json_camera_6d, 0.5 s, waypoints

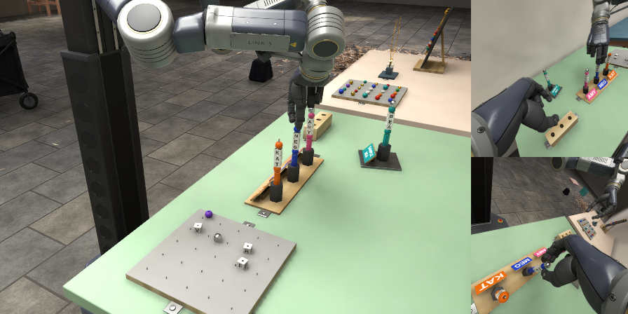R 136 -81 881, 0 88 47, -1 -47 88, 21, tips 15 29 124, 24 65 126, 6 65 125, -10 40 66, -21 39 59. L 241 -277 1131, -21 97 11, -63 -22 74, 18, tips 15 -23 124, 15 -71 126, 6 -43 74, -10 -40 66, -21 -39 59. Base. Camera 487, 0 -88 -47
{"right": {"position": [0.136, -0.081, 0.881], "rotation": [-1.000, 0.002, -0.010, -0.009, -0.466, 0.884], "gripper": 0.021, "thumb": [0.015, 0.029, 0.124], "index": [0.024, 0.065, 0.126], "middle": [0.006, 0.065, 0.125], "ring": [-0.010, 0.040, 0.066], "little": [-0.021, 0.039, 0.059]}, "left": {"position": [0.241, -0.277, 1.131], "rotation": [-0.745, -0.085, -0.662, -0.634, -0.219, 0.742], "gripper": 0.018, "thumb": [0.015, -0.023, 0.124], "index": [0.015, -0.071, 0.126], "middle": [0.006, -0.043, 0.074], "ring": [-0.010, -0.040, 0.066], "little": [-0.021, -0.039, 0.059]}, "base": [0.000, 0.000, 0.000]}

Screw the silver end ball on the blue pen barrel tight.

{"right": {"position": [0.136, -0.080, 0.882], "rotation": [-0.988, -0.077, 0.132, 0.152, -0.460, 0.875], "gripper": 0.004, "thumb": [0.015, 0.037, 0.124], "index": [0.024, 0.055, 0.125], "middle": [0.006, 0.055, 0.125], "ring": [-0.010, 0.040, 0.065], "little": [-0.021, 0.039, 0.059]}, "left": {"position": [0.241, -0.277, 1.131], "rotation": [-0.745, -0.085, -0.662, -0.634, -0.219, 0.741], "gripper": 0.018, "thumb": [0.015, -0.023, 0.124], "index": [0.015, -0.070, 0.125], "middle": [0.006, -0.043, 0.074], "ring": [-0.010, -0.040, 0.066], "little": [-0.021, -0.039, 0.060]}, "base": [0.000, 0.000, 0.000]}
